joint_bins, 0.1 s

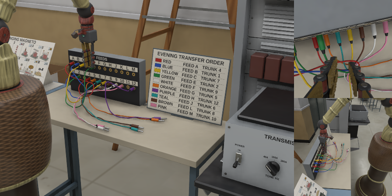R joints -20 37 20 80 -1 41 21, 664 224 214, 3 0 -100, -1 -100 0, 23. Torso joints 425. Base. Camera -638 -1324 803, 70 62 -36, 66 -75 -1

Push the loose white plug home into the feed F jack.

133 121 132 137 127 122 145 44 128 128 128 128
